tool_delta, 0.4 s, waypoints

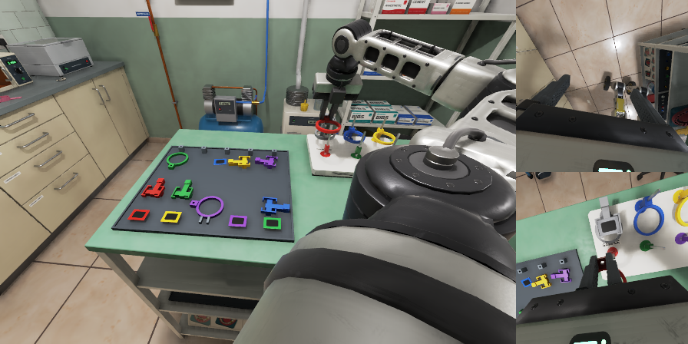R 204 263 577, 2 95 30, 100 0 -9, 15. L -517 213 -160, 0 100 0, 57 0 82, 110. Base. Head -55 40. Camera 1281, 0 64 77, 100 0 0

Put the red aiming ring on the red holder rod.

R502523505500500500485 L500500500 B500500500
